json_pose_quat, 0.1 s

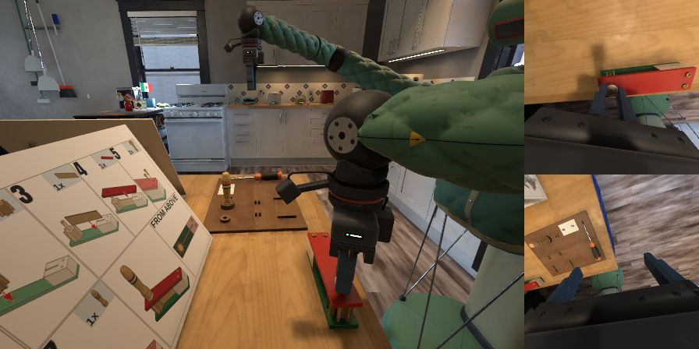R 803 -254 334, 0 0 -100, 0 -100 0, 110. L 615 391 73, 0 0 -100, -27 -96 0, 20. Camera 714 663 327, 6 -94 -34, -100 -6 -1
{"right": {"position": [0.803, -0.254, 0.334], "rotation": [0.001, 1.000, 0.000, -0.001], "gripper": 0.110}, "left": {"position": [0.615, 0.391, 0.073], "rotation": [0.001, 0.991, -0.134, 0.000], "gripper": 0.020}}

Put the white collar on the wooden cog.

{"right": {"position": [0.803, -0.254, 0.335]}, "left": {"position": [0.615, 0.391, 0.068], "rotation": [0.000, 0.991, -0.134, 0.001], "gripper": 0.000}}
